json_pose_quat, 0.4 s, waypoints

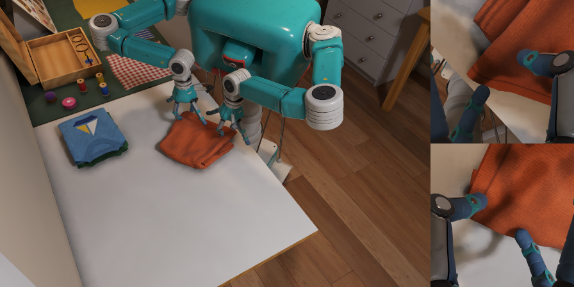R 325 -87 41, 5 5 -100, 98 -19 4, 42, tips 0 -28 123, 93 0 111, 0 27 123, -93 0 111. L 316 81 43, 6 -10 -99, 98 -19 8, 42, tips 0 28 123, 92 0 112, 0 -28 123, -92 0 112. Base. Camera 1077 497 982, -55 -34 -76, -53 85 0
{"right": {"position": [0.325, -0.087, 0.041], "rotation": [0.002, -0.770, -0.637, -0.037], "gripper": 0.042, "thumb": [0.000, -0.028, 0.123], "index": [0.093, 0.000, 0.111], "middle": [0.000, 0.027, 0.123], "ring": [-0.093, 0.000, 0.111]}, "left": {"position": [0.316, 0.081, 0.043], "rotation": [0.058, 0.771, 0.634, -0.009], "gripper": 0.042, "thumb": [0.000, 0.028, 0.123], "index": [0.092, 0.000, 0.112], "middle": [0.000, -0.028, 0.123], "ring": [-0.092, 0.000, 0.112]}, "base": [0.000, 0.000, 0.000]}

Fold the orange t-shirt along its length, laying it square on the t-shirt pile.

{"right": {"position": [0.326, -0.087, 0.036], "index": [0.095, 0.000, 0.109], "middle": [0.000, 0.028, 0.123], "ring": [-0.095, 0.000, 0.109]}, "left": {"position": [0.316, 0.080, 0.038], "thumb": [0.000, 0.027, 0.123], "index": [0.095, 0.000, 0.109], "middle": [0.000, -0.027, 0.124], "ring": [-0.097, 0.000, 0.108]}}
